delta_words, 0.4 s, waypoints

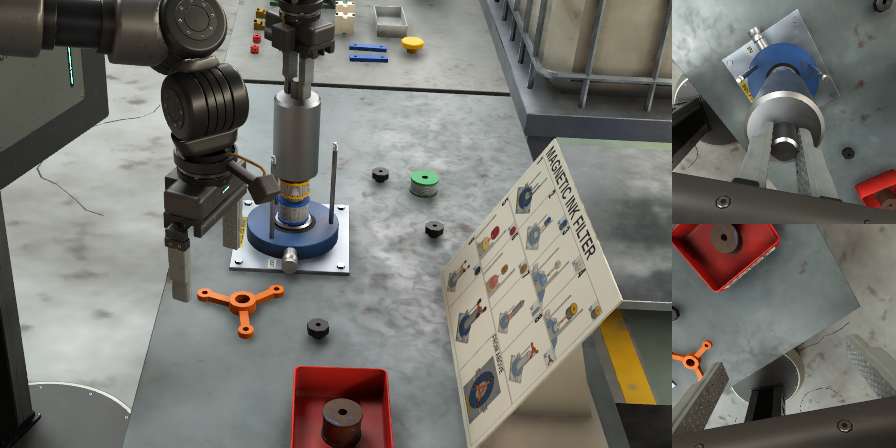R -116 664 967, 0 100 0, -38 0 -92, 110. L -27 661 1467, 0 100 0, 72 0 -70, 21. Base. Camera 947, 3 53 85, 100 -5 0

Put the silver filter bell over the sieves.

R right 0 L left 1 down 75 tipaway 0 close 21 B500500500
